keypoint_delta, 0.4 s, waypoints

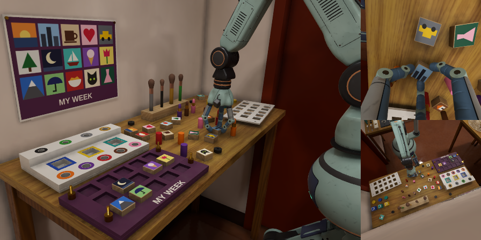R 151 346 929, -1 100 0, -69 -1 72, 37, tips 0 -23 146, 25 14 146, -23 13 146. Base. Camera 370, 1 33 94, 100 -4 0

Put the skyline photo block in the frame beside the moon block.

R491458490489500512512500490t500503499i494497498m506497498
